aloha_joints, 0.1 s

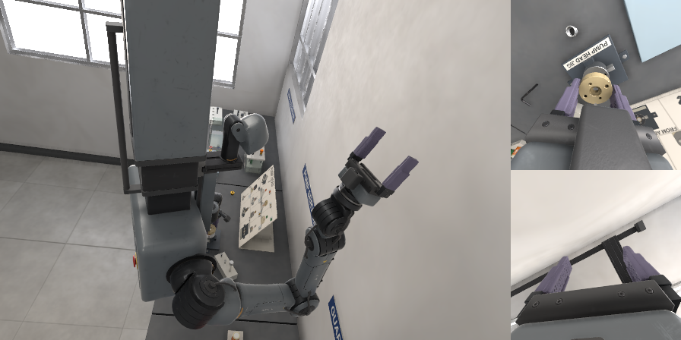R joints 63 0 1 126 -1 -32 -1, 411 -249 1070, 38 0 92, 3 100 -2, 94. L joints -16 -1 18 109 47 -96 56, 283 407 95, 0 0 -100, 87 50 0, 57. Torso joints 619. Base. Camera -100 -641 1398, 37 69 -62, 92 -35 17
[-0.276, -0.010, 0.306, 1.905, 0.819, -1.667, 0.978, 0.61, 1.103, 0.003, 0.014, 2.196, -0.020, -0.553, -0.023, 1.00, 0.619, 0.000, 0.000, 0.000]

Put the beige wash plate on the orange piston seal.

[-0.273, -0.016, 0.309, 1.899, 0.818, -1.660, 0.973, 0.50, 1.103, 0.003, 0.015, 2.196, -0.020, -0.553, -0.022, 1.00, 0.619, 0.000, 0.000, 0.000]
